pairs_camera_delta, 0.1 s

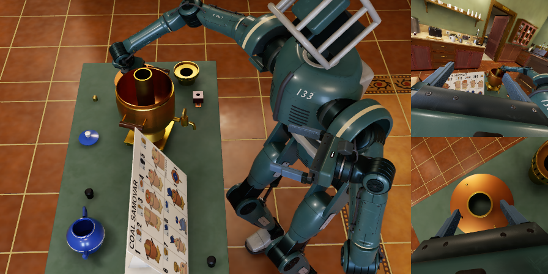R -277 -262 2048, 14 19 97, 96 20 -18, 90. L 178 24 1166, -90 -28 33, 43 -71 56, 110. Base. Camera 1462, 0 -65 -76

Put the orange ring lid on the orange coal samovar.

R: position x=+0 y=+3 z=+10 | base forward=+0 left=+0 turn_left=+0.0
